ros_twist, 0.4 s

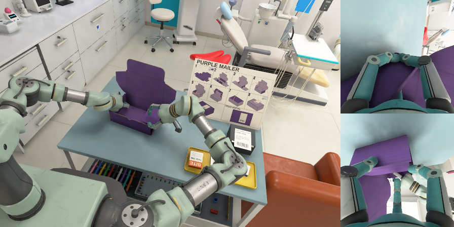R 579 -139 88, 24 65 -72, -59 69 42, 62, tips 0 -56 146, 23 23 144, -24 14 144. L 710 64 32, 76 -8 -64, 63 32 71, 4, tips 0 11 144, 6 1 140, -12 -7 143. Base. Camera -115 -286 809, 72 7 -69, 18 -98 9

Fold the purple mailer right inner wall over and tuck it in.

right_twist: {linear: {x: -0.021, y: -0.003, z: -0.029}, angular: {x: -0.31, y: -0.39, z: 0.41}}
right_gripper: {position: 0.036}
right_thumb: {thumb_x: 0.000, thumb_y: 0.016, thumb_z: -0.001}
right_index: {index_x: -0.009, index_y: -0.004, index_z: 0.000}
right_middle: {middle_x: 0.008, middle_y: -0.005, middle_z: -0.002}
left_twist: {linear: {x: -0.001, y: 0.000, z: 0.000}, angular: {x: 0.00, y: 0.00, z: 0.00}}
left_gripper: {position: 0.012}
left_thumb: {thumb_x: 0.000, thumb_y: 0.000, thumb_z: 0.000}
left_index: {index_x: 0.000, index_y: 0.000, index_z: 0.000}
left_middle: {middle_x: 0.000, middle_y: 0.000, middle_z: 0.000}
cmd_vel: {linear: {x: 0.000, y: 0.000}, angular: {z: 0.000}}
